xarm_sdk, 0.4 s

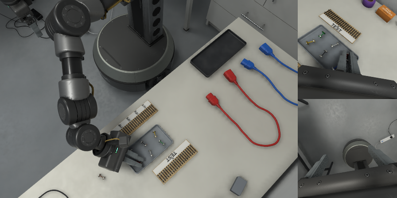R 488 85 106, 0 0 -100, 0 -100 0, 110. L 512 710 24, -36 61 -71, 86 51 0, 7. Camera 549 836 822, -24 -30 -92, -75 66 -3
right.set_servo_cartesian([487.7, 85.5, 105.7, 179.9, 0.0, 0.0])
right.set_gripper_position(850)
left.set_servo_cartesian([511.8, 710.4, 23.7, 180.0, -44.8, 120.4])
left.set_gripper_position(58)

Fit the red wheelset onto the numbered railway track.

right.set_servo_cartesian([487.7, 85.4, 105.7, 180.0, 0.0, 0.0])
left.set_servo_cartesian([512.0, 710.5, 24.4, 180.0, -44.8, 120.4])
left.set_gripper_position(20)
